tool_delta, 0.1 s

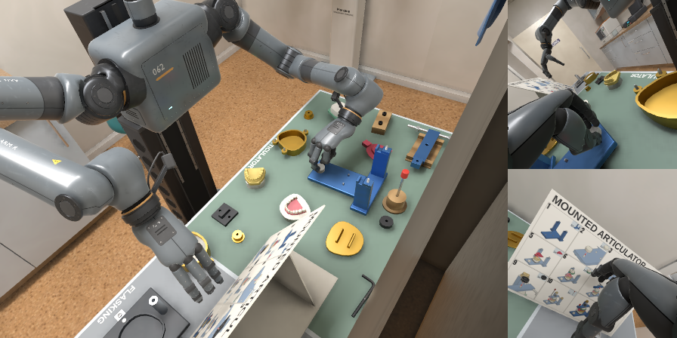R -192 566 282, 0 100 1, 69 1 -72, 96, tips 17 -13 122, 29 106 123, 6 107 125, -18 107 121. L 90 725 644, -21 96 -20, 75 29 60, 13, tips 17 -32 123, 24 -58 124, 6 -65 126, -14 -43 56. Base. Camera 766, -10 75 66, 99 14 0

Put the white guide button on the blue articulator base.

R500500500 L500500501500500500498t500500499i500499500m500499500r500501500 B500500500
